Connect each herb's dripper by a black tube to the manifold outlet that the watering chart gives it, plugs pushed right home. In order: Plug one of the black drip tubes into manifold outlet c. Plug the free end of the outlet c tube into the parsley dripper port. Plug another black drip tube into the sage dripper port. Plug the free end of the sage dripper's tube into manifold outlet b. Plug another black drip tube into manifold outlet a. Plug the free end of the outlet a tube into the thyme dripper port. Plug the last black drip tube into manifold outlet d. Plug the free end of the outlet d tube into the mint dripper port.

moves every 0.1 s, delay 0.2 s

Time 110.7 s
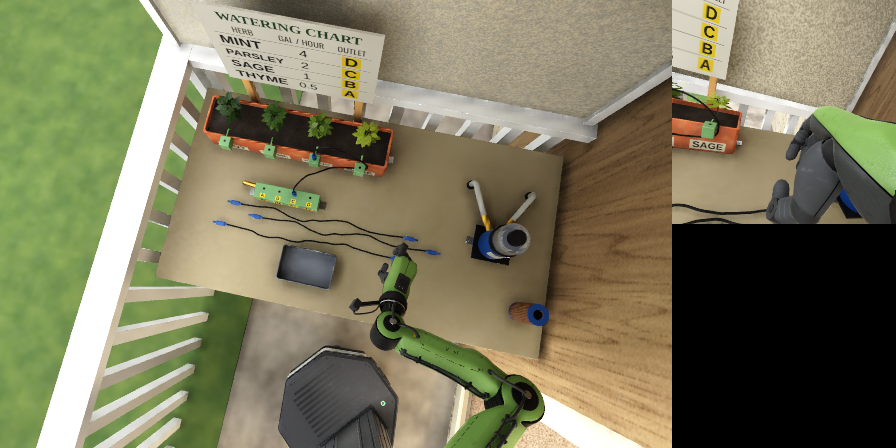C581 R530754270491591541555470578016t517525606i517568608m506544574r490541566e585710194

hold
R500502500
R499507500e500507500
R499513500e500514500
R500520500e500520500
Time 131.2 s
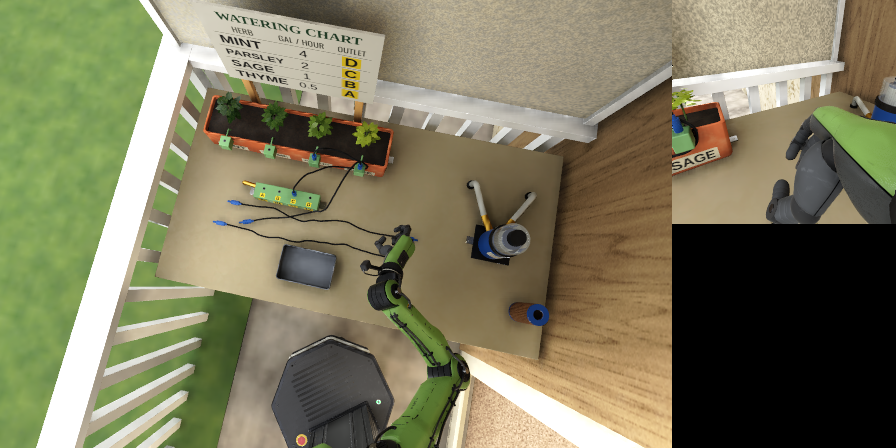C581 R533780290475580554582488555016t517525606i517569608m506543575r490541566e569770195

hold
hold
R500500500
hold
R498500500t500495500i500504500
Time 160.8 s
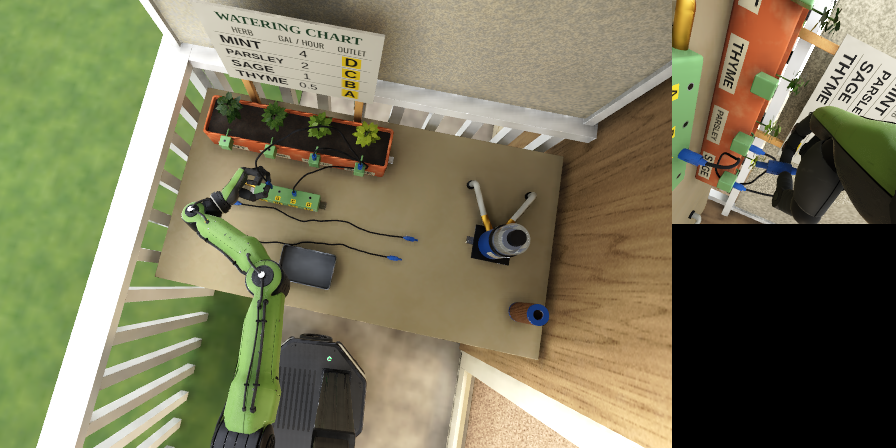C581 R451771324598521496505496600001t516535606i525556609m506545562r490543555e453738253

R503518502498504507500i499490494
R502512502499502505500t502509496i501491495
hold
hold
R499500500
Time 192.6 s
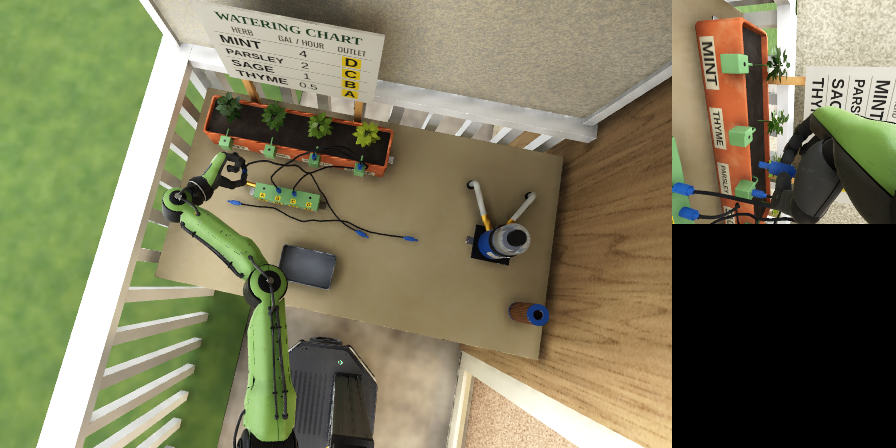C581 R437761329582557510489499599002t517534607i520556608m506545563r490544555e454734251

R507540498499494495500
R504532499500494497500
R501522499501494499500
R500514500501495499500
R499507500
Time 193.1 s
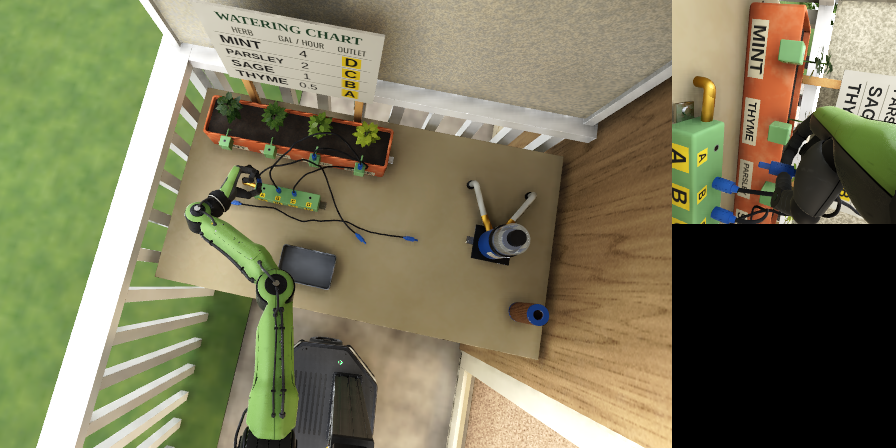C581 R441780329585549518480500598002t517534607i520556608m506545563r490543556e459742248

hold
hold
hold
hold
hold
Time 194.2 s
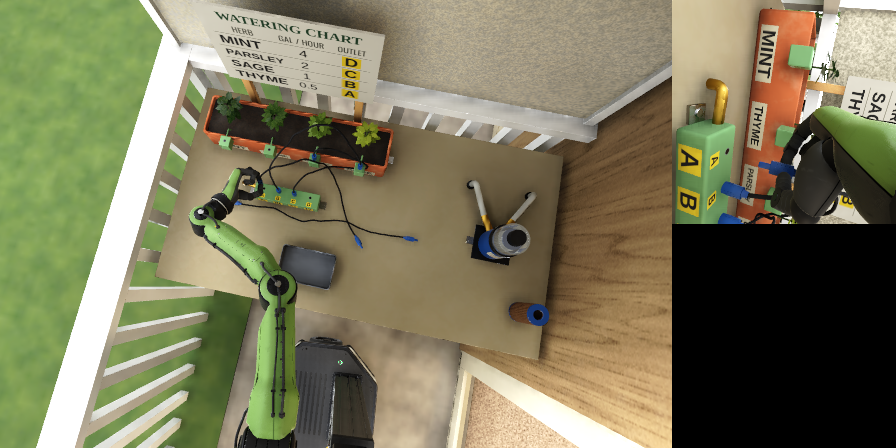C581 R440782329585549520477500597002t517534607i520556608m506545563r490543556e459742248

R498470488499507497500
R501461493499508498500
R504454499500508499500
R510454509502506499500
R515457518503503500500
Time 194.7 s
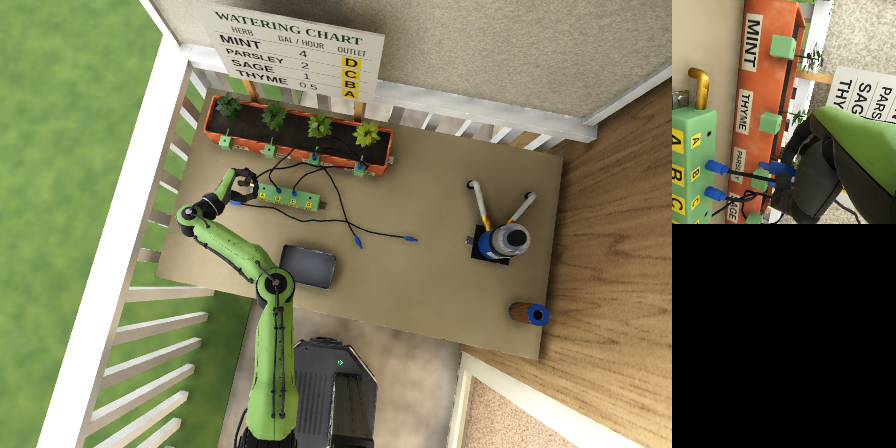C581 R440767324588546509488502599002t517534607i520556608m506545563r490543556e457736250

R519465527502499500500
R521472531501497500500t501510495i500490495
R519476526501497499500t502511494i501489494
R514478518501497499500t502513493i502487492
R507486509t502515492i502486491
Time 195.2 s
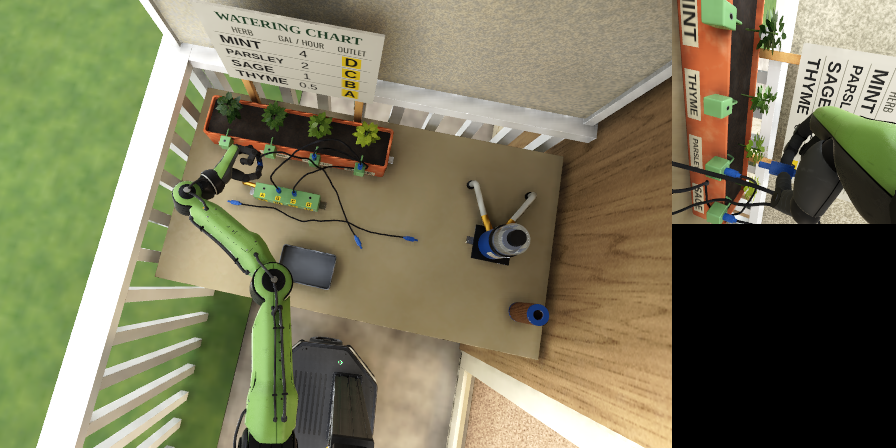C581 R449748336588546509490499600002t517534607i519556608m506545563r490543556e458726253

Rt502511495i499490494r500501499
Rt501509496i501491496
hold
Ri501491495
hold
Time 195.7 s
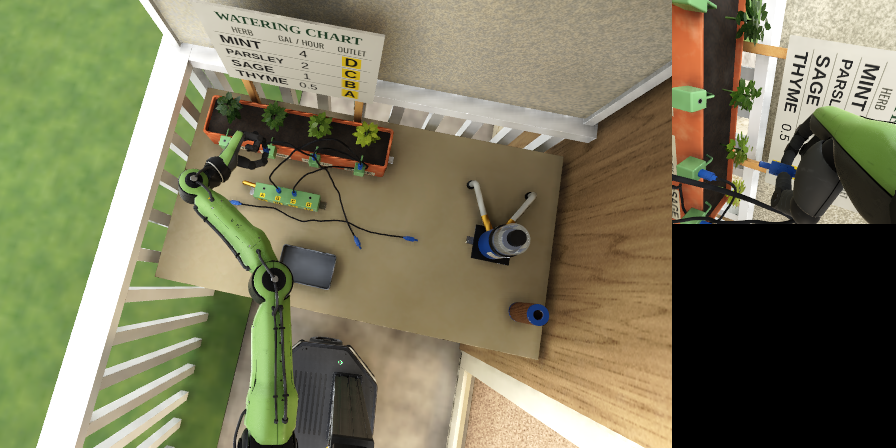C581 R451743340589545511488499599002t517534607i519556608m506545563r490544555e458724253

hold
R499499499
hold
hold
hold
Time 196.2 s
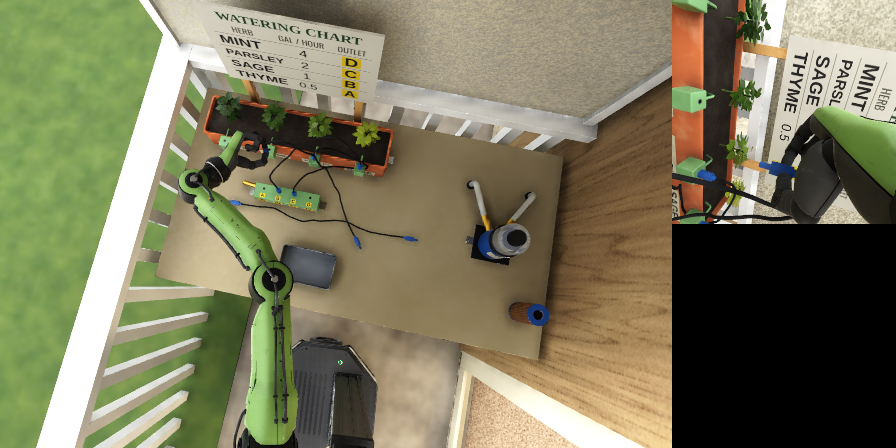C581 R451743340589545511488499599002t517534607i519556608m506545563r490544555e458724253

B503500500
B514500500
B527500500
B534500500
B527500500
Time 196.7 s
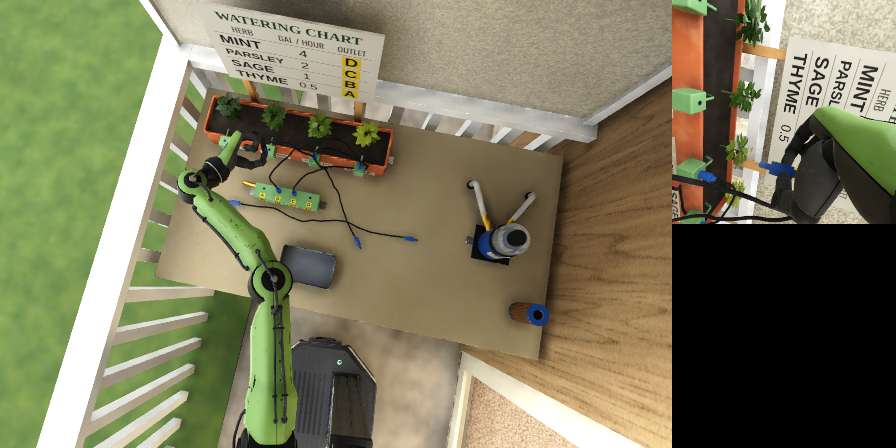C581 R449742340588545511488499599002t517534607i519556608m506545563r490544555e452724254

B513500500
hold
hold
hold
hold
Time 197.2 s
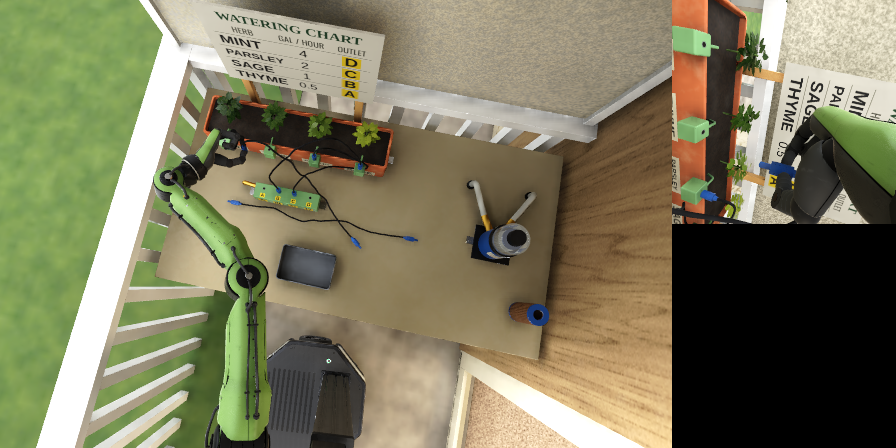C581 R439743341589545511488499599002t517534607i519556608m506545563r490544555e446724255

hold
hold
hold
hold
hold
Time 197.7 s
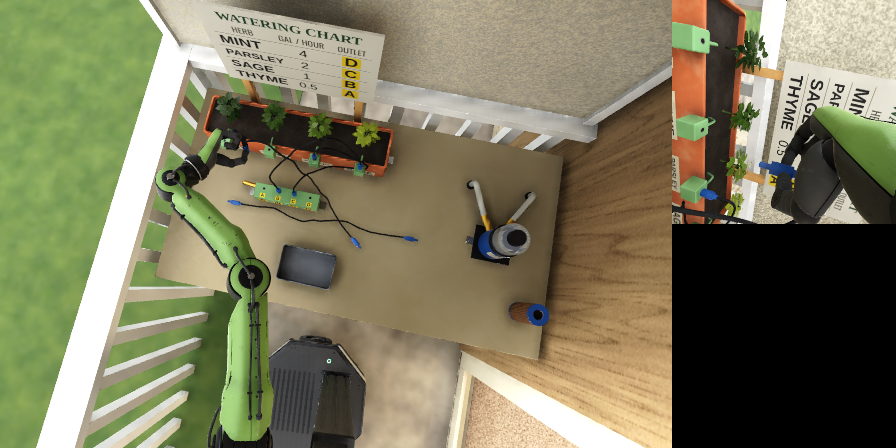C581 R439743341589545511488499599002t517534607i519556608m506545563r490544555e445724255

hold
R501503495500503500500
R502507489500505500500
R502516484500508500500
R502525481500509499500
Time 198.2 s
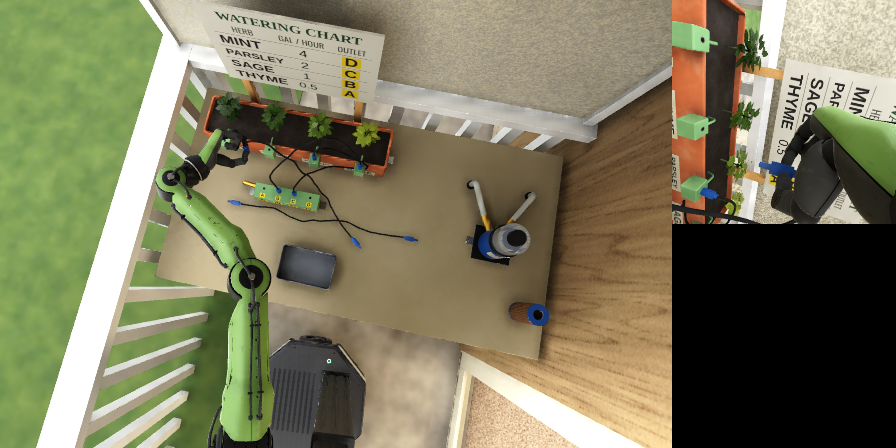C581 R439744340589545509490499600002t517534607i519556608m506545563r490544555e445724255

R502537481499508499500
R502545483499505499500
R502550487499501499500r500499501
R501550491499498499500
R501543494499496500500
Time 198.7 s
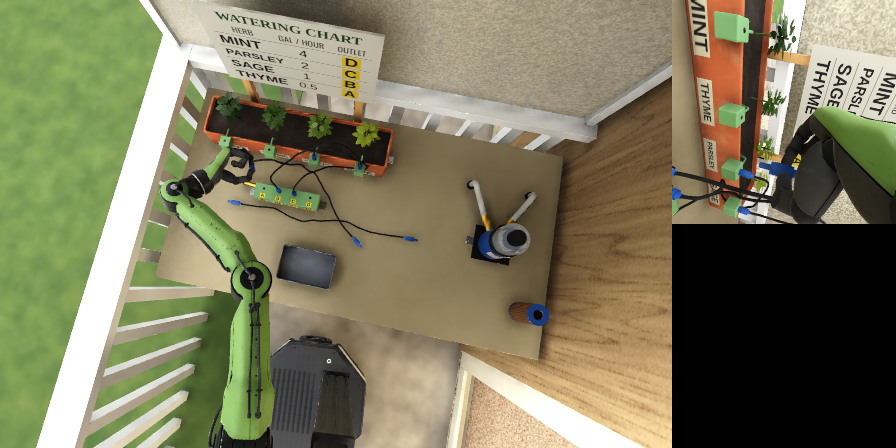C581 R440761330590544498502499600002t517534607i519556608m506545563r490544555e446734252

R501534497500495500500
R500524499500496500500
R500516499500497500500
R499508500
R499502500500499500500
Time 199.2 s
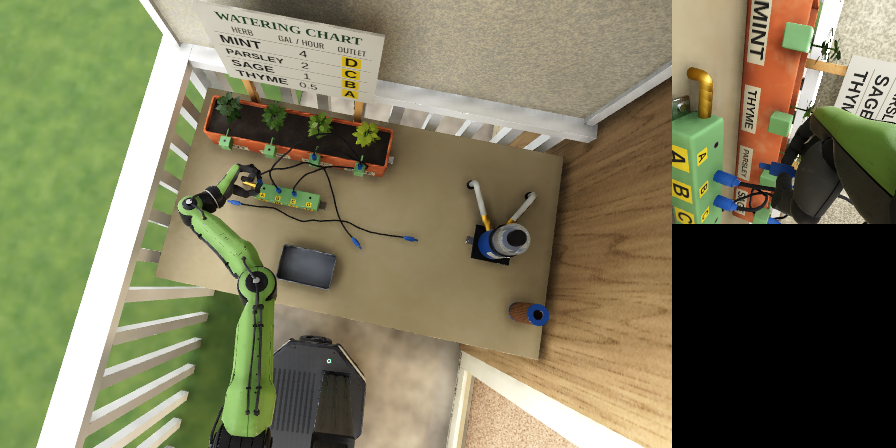C581 R441780328590543504495500600002t517534607i519556608m506545563r490543556e448741250

hold
hold
hold
R500500500
R499503501500499500500
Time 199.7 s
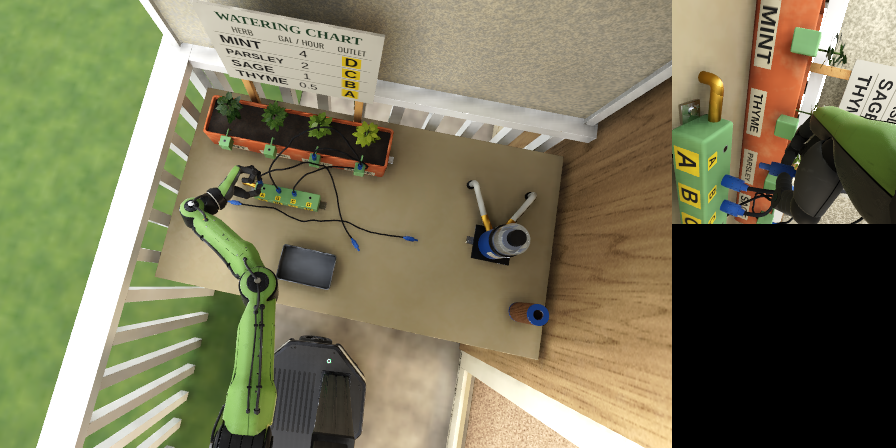C581 R440781329590542505494500600002t517534607i519556608m506545563r490543556e448743250

R499508501501497500500
R499514502501494500500
R499517502500493500500
R499517501500493500500
R499515500500494500500
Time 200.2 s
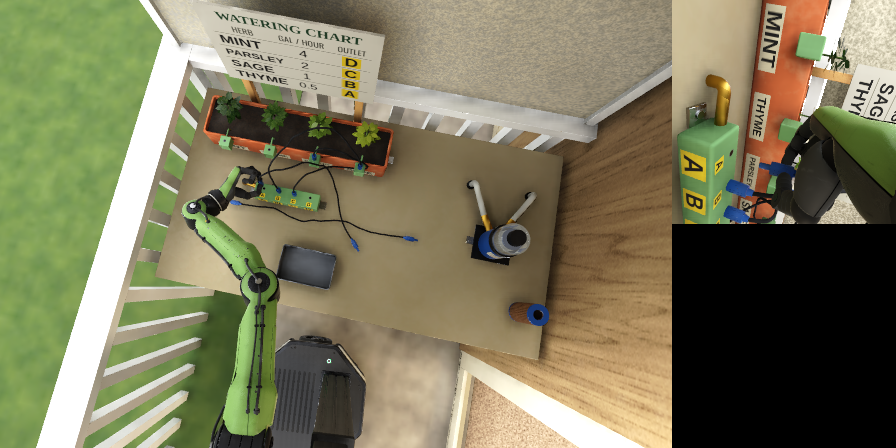C581 R440785330590542511488499599002t517534607i519556608m506545563r490543556e449744249

R500512500500495500500
R500508500500496500500
R500505500
R499503500500498500500
R500503500
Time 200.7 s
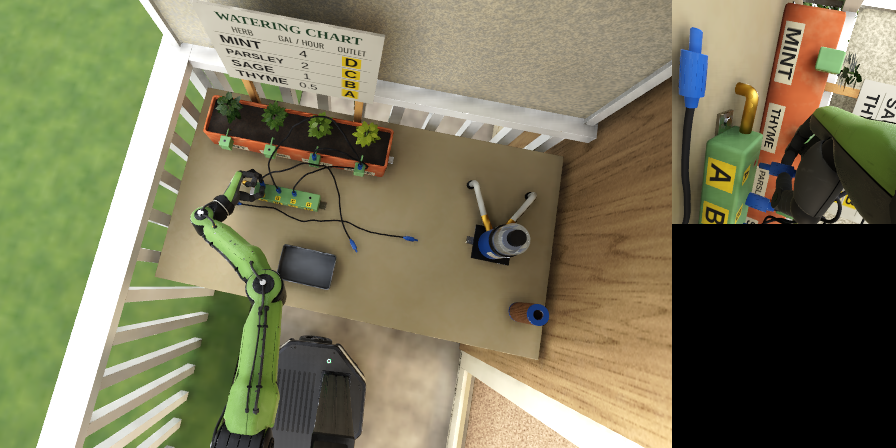C581 R440792330589542519479500598002t517534607i519556608m506545563r490543556e452746248

R500503499500499500500
R500503499
R500504498
R501505497
R501505497500500500500t501510495i502489494
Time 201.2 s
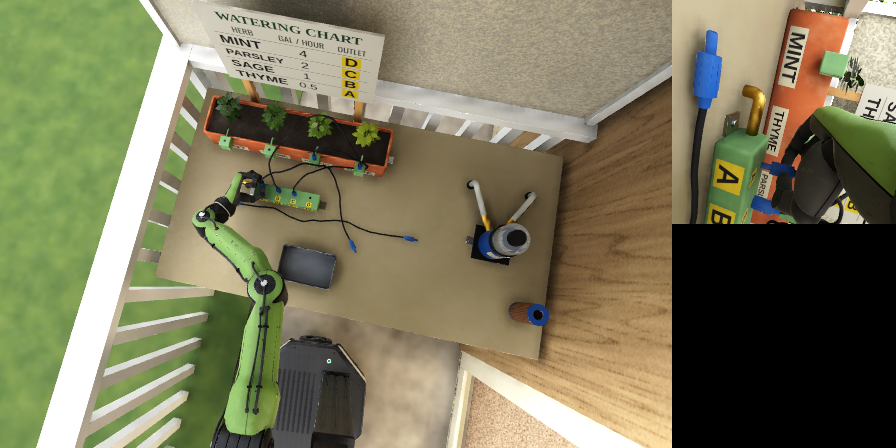C581 R440793330588542521478500597002t516534607i519556608m506545563r490543556e453747248

R502505497t501512494i502487493
Rt501514493i501486491
R501503498t502514492i500484489
Rt503516491i502482488
Ri503482487
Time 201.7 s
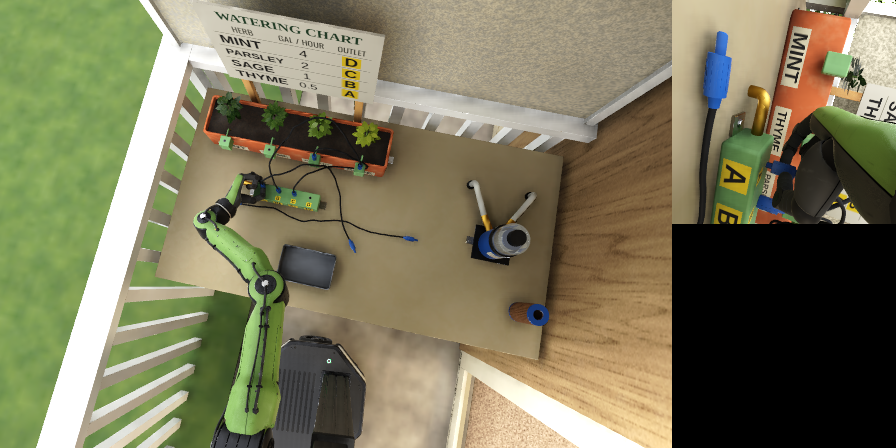C581 R440795329588542521477499597001t515535606i520557609m506545563r490543556e453747248

hold
Ri504482488
hold
hold
hold
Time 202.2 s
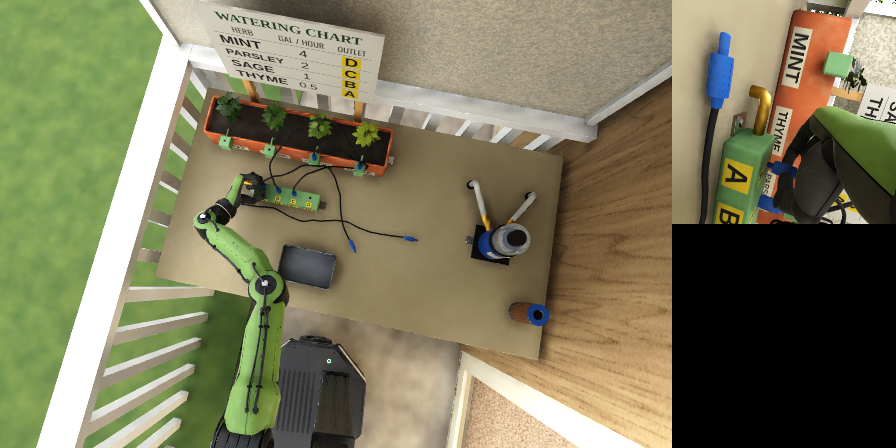C581 R440795329588542521477499597001t515535606i518557608m506545563r490543556e453747248

R501503499t504518490i505480486
R502505498500499500500t504519489i505479485
R502507497500498500500
R502509497499498499500
R501510498499498500500t504519489
R502511497499498500500
R502512497499497500500
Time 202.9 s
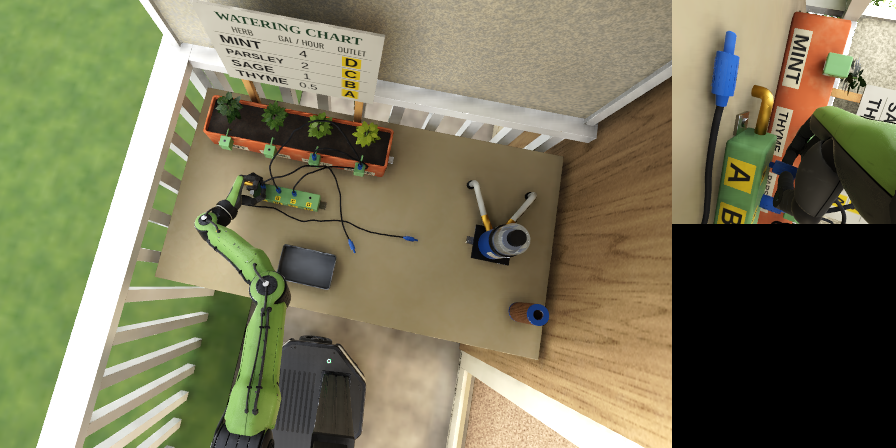C581 R440796329588542523475499597001t515535605i518557608m506545563r490543556e454747248

R503511497
hold
R503510497498499499500
hold
hold
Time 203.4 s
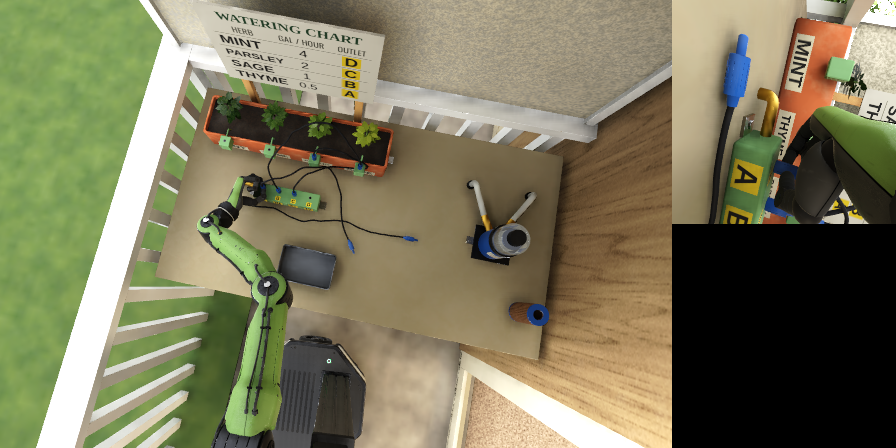C581 R440797329587543526473498596001t515536605i518558609m506545563r490543556e455747247

hold
R502506500t503510495i503488494
R501503503t501500500i500499500
R500501504t499499500i499501500
R500500504t499497501i496503499
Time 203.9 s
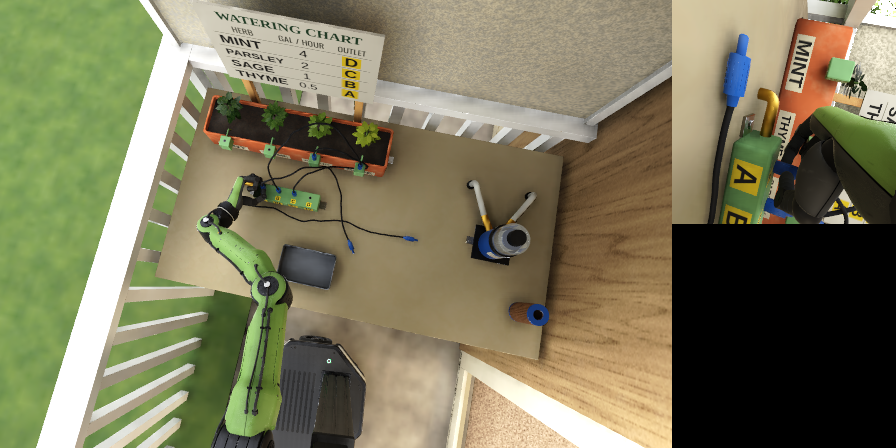C581 R440797329587542526472499596001t515535605i522558610m506545563r490543556e455747247

Rt500496500i499504499
R500499502t501494500i498507499m500499503r500499502
R498498501500500500500t503494500i499505499m500499506r500499505
R495496498501500501500t504495501r500499505
R489494495501500502500m500500506r500499506
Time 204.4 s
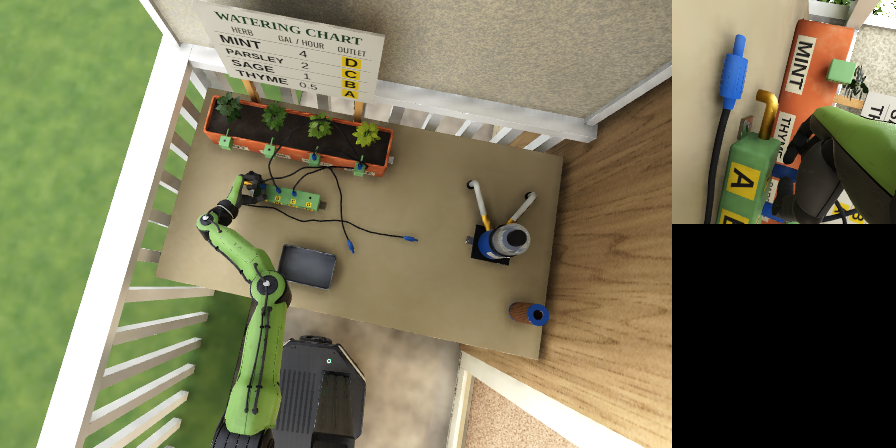C581 R439797330587542526472500596012t515528606i517565608m506544565r490542558e454747248

R483493492501499502500t501502500m500500506r500499505
R476490489500498503500t500503500r500499504
R471488486500498503500
R469487476499498502500m500500501
R470487465498499500500t500501500m500500501r500500501
